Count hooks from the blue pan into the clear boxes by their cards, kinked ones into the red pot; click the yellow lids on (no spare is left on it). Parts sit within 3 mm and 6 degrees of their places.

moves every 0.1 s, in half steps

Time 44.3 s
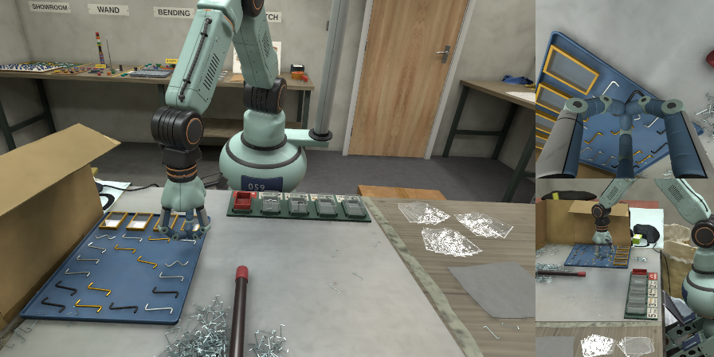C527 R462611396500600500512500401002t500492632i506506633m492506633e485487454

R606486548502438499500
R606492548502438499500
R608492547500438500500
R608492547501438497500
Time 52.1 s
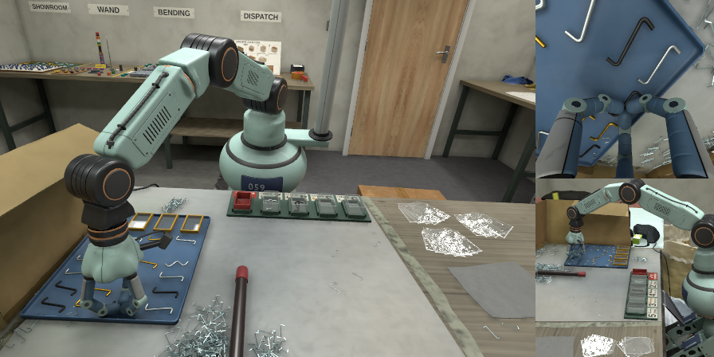C527 R438622353501599488505488401003t500490633i508505634m493505634e470524433

Ri495497499
Rt500502498i498498497m503497497
Rt500505498i496497496m505497496
Rt500507497i493496494m507495494
Rt500507497m508495494
Ri493495494
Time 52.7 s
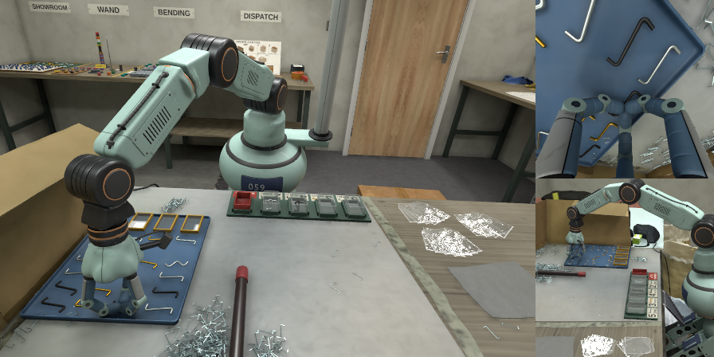C527 R438622353501599488505488401001t500490633i507505633m494505633e470524433

hold
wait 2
R500496500
R500490500
R501484502
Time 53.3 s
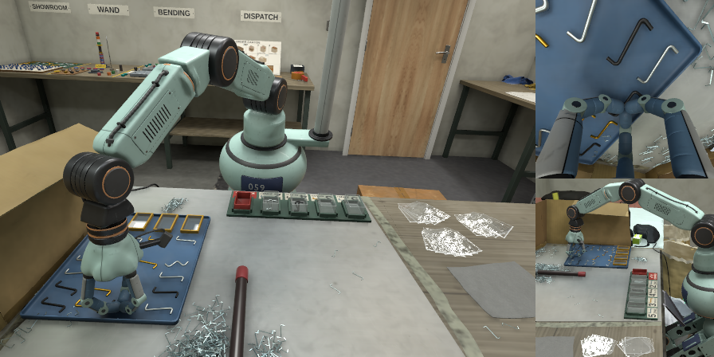C527 R439621353501599488505488401001t500491633i507505633m494505633e470523433

R501484502
R500490500
hold
hold
hold
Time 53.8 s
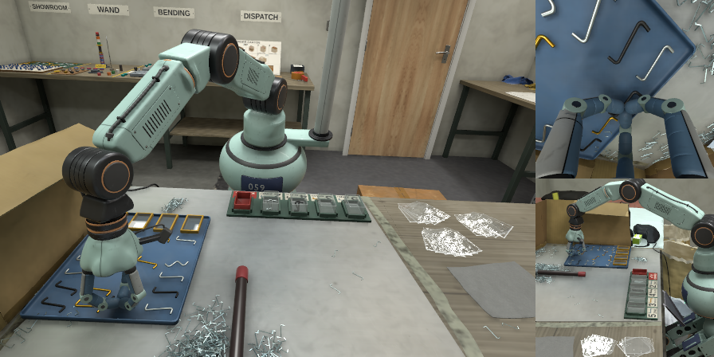C527 R439619353501599488505488401001t500491633i507505633m494505633e470522433

R502484506500498500500
R507470512500494500500
R528462529501482502500
R552462550503468501500
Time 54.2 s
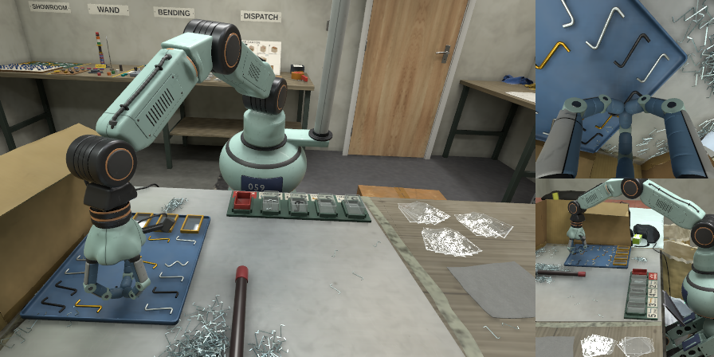C527 R441614356501599488512488401001t500491633i507505633m494505633e472515436

R578472569503460503500
R598484582503454503500
R607492587503450503500
R608494589505450502500
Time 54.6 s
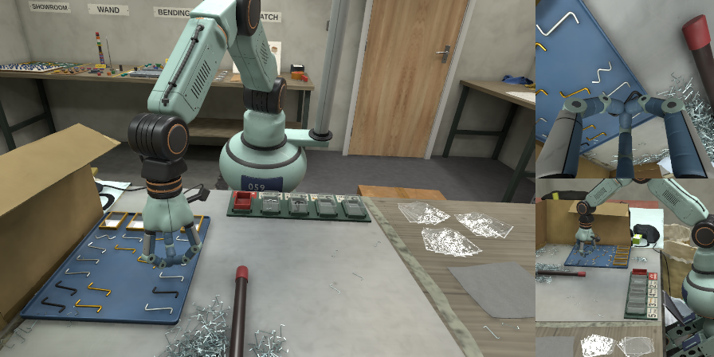C527 R461609373502600490544491411001t500491633i507505633m494505633e483496446

R604494586505452502500
R604494586504452500500
R608494589504450500500
R607494587505450502500
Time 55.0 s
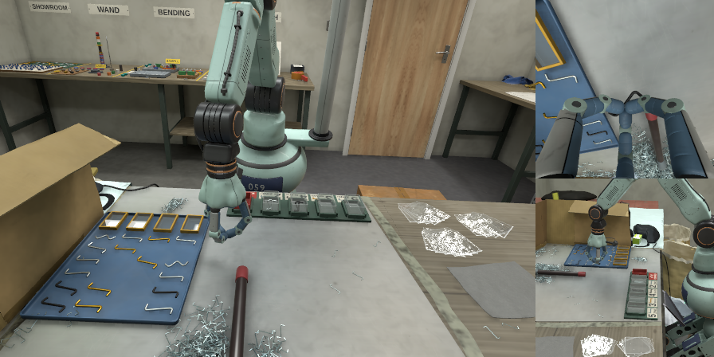C527 R484608392503600493574494433001t500491633i507505633m494505633e493484457

R604494586505450502500
R604494586505452502500
R603494586503452501500
R602496591503450501500
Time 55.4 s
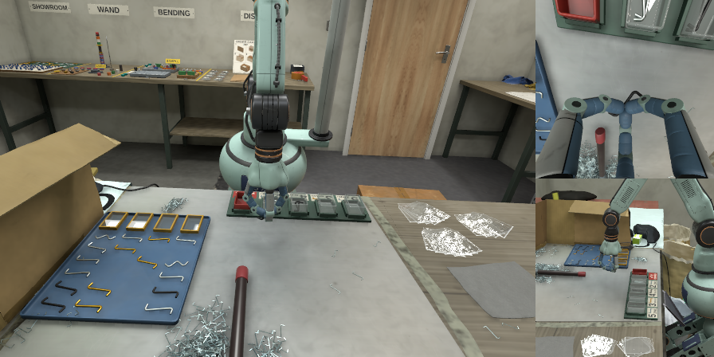C527 R507607412502600496593497464001t500491633i507505633m494505633e502476468

R597498598505450502500
R583502601505452502500
R563510601504456500500
R544518586504466500500
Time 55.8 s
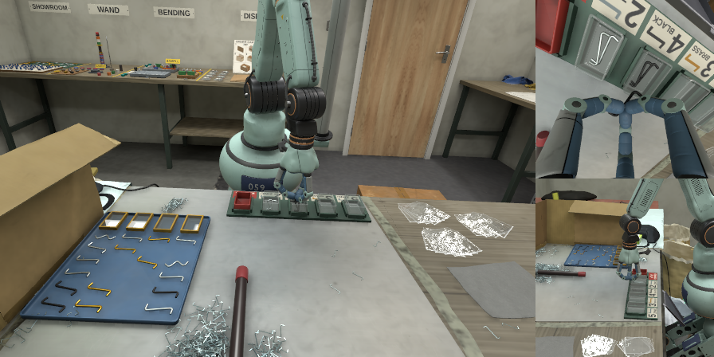C527 R524608434500600499600500500001t500491633i507505633m494505633e506471478

R524528551503480501500
R511532519502490499500
R503522503
hold
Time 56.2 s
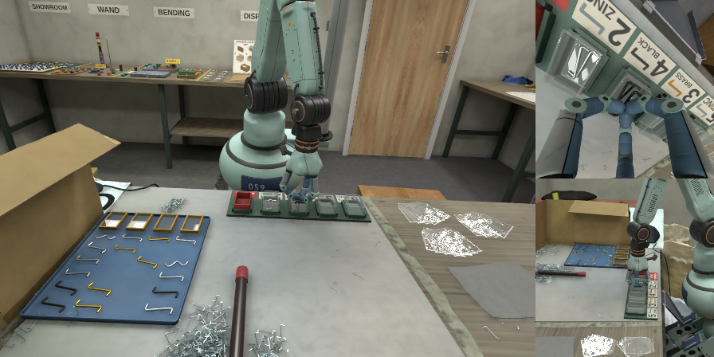C527 R528613441500600500600500510001t500491633i507505633m494505633e509473475

hold
hold
hold
Rt500505496i494496494m506495494
Rt500500498i499499497m500499497
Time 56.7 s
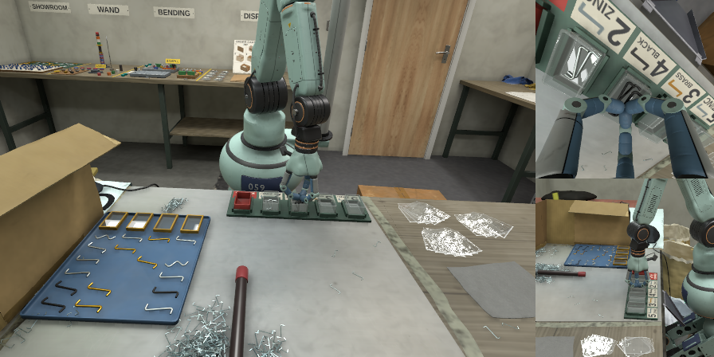C527 R528613441500600500600500509001t500491633i507505633m494505633e509473475

Rt500495500i505502499m494502499
Rt500493501i507503500m491504500
Rt500493501i508504501m491504501
Rt500496500i504502500m495503500
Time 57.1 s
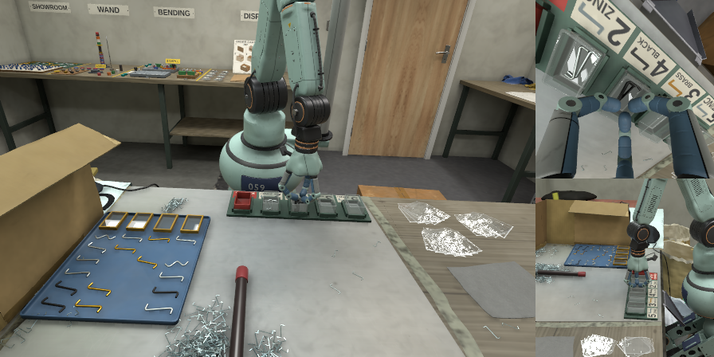C527 R528613441500600500600500509015t500484633i513508633m487508633e509473475

Rt500499500m498501500
hold
hold
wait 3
R500490500
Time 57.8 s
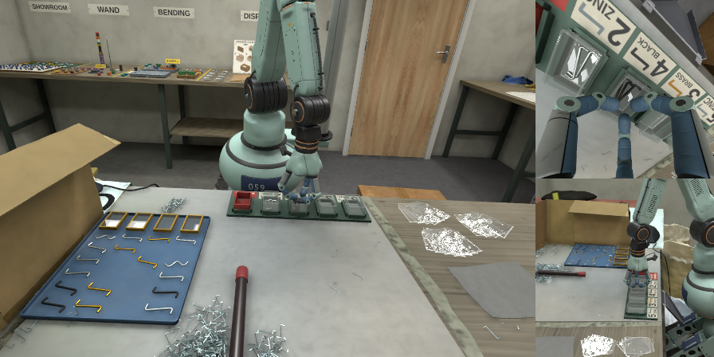C527 R528613441500600500600500509017t500483633i515508632m485508632e509473475

R499472498
R484464483500510500500
R458468457500526500500
R436482432500540500500
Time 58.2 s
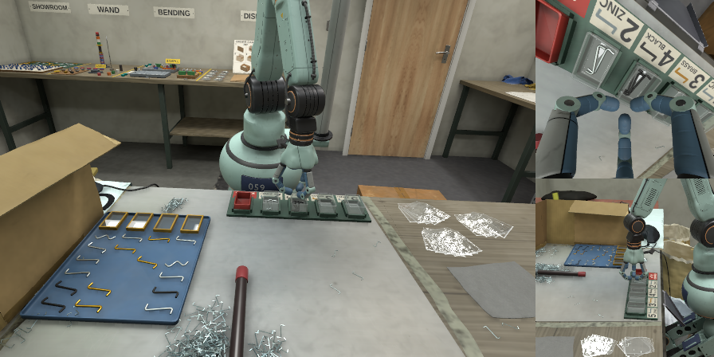C527 R522606435501600500600499497018t500483633i515508632m485508632e506470480

R420494415501550502500
R411502405501554502500
R409504404498554501500
R407504405499556503500
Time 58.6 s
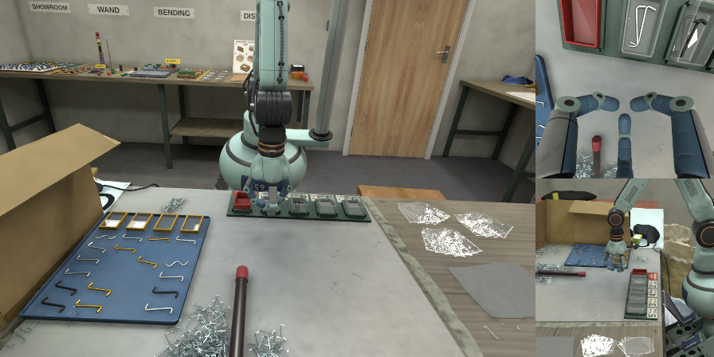C527 R503606415501600500591499458018t500483633i515508632m485508632e501475470

R409502406499556503500
R408504402499556503500
R409504404499554503500
R409504404499554503500
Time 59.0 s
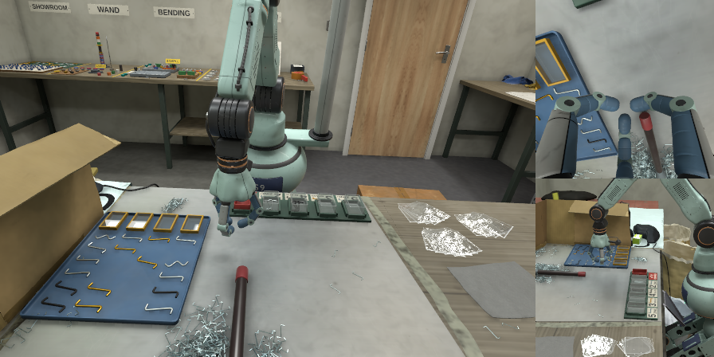C527 R483607394500600501566500425018t500483633i515508632m485508632e494483457

R411504404498556501500
R411506404498556501500
R409510404499556503500
R416518410499552503500
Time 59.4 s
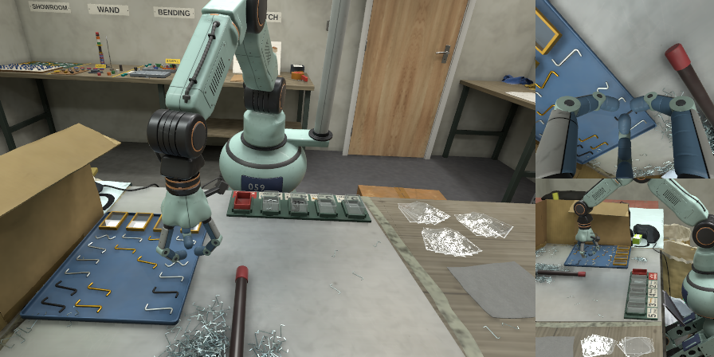C527 R463608373500600501529501404018t500483633i515508632m485508632e485497445

R427526422499546503500
R447526442498536501500
R464520461498524501500
R482512477498514501500
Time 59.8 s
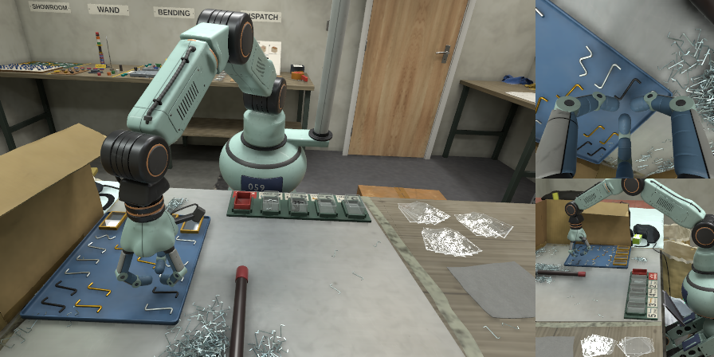C527 R453613362501600501507501400018t500483633i515508632m485508632e478512436

R494506492
hold
hold
hold
hold
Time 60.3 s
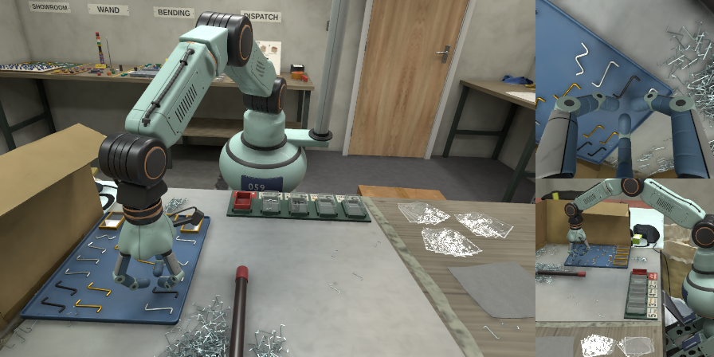C527 R452613361500600500505500400018t500483633i515508632m485508632e478513435

R505518502
R508538503498498501500
R508542503
R506536504
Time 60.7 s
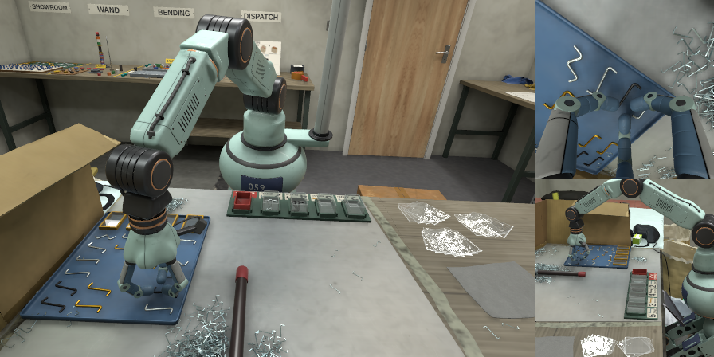C527 R454620362500600500505500400018t500483633i515508632m485508632e478515434

R503520501
hold
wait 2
Rt500506500i496498501m504498500
hold
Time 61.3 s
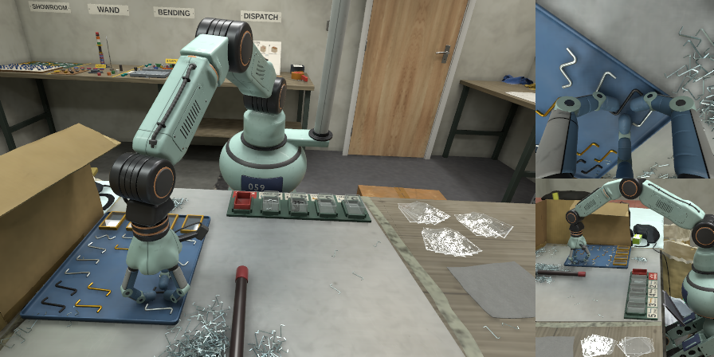C527 R454622362500600500505500400018t500483633i515508632m485508632e478516433

Ri496498500m504498500
Rt500505500i495497500m504497500
Rt500505500i495497500m504497500
Rt500505500m504497500
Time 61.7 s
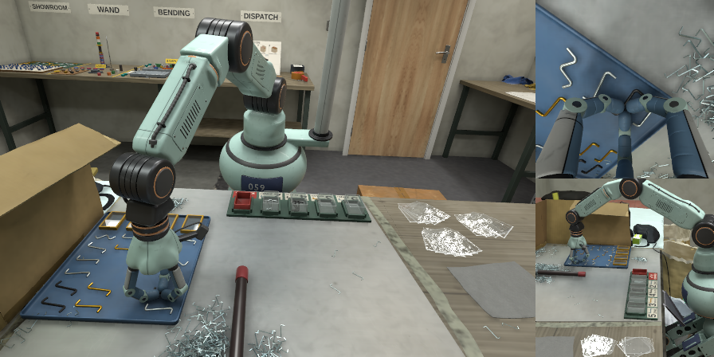C527 R454622362500600500505500400006t500490633i510506633m490506633e478516433

Rt500499499i495496499m505497499
Rm506496499
Rt500503498i497497497m503498497
Rt500507497i496497495m504497495
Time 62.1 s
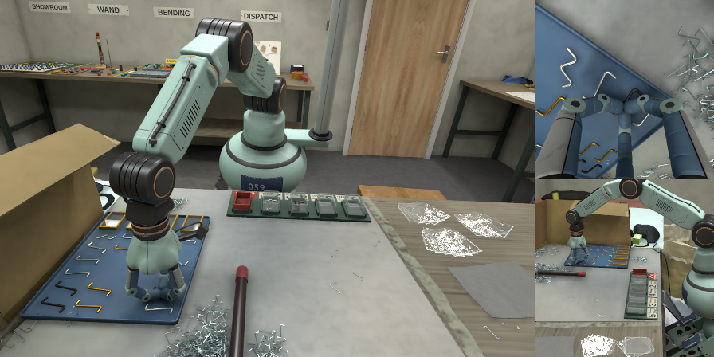C527 R454622362500600500505500400001t500489633i507504634m493504634e478516433

Ri495497495m504497495
hold
Rt500506497i494495495m505495495
Ri494495494m506495494
Rt500507496i493494494m507494494
R501492502500498500500
